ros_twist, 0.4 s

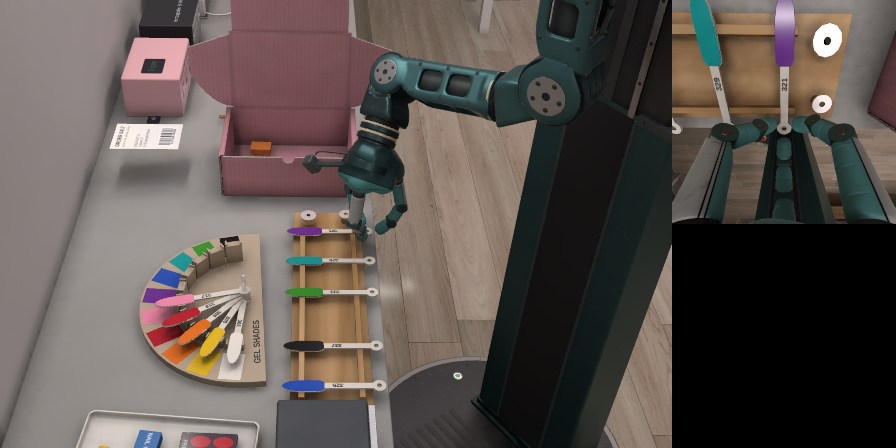R 207 -183 33, 0 0 -100, -90 -44 0, 22, tips 0 -19 153, 17 10 152, -17 10 153. Base. Camera 869 624 897, -46 -62 -64, -82 58 3

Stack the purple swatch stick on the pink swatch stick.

twist: {linear: {x: 0.000, y: -0.001, z: -0.016}, angular: {x: 0.00, y: 0.00, z: 0.00}}
gripper: {position: 0.023}
thumb: {thumb_x: 0.000, thumb_y: 0.000, thumb_z: 0.000}
index: {index_x: 0.000, index_y: 0.000, index_z: 0.000}
middle: {middle_x: 0.000, middle_y: 0.000, middle_z: 0.000}
cmd_vel: {linear: {x: 0.000, y: 0.000}, angular: {z: 0.000}}
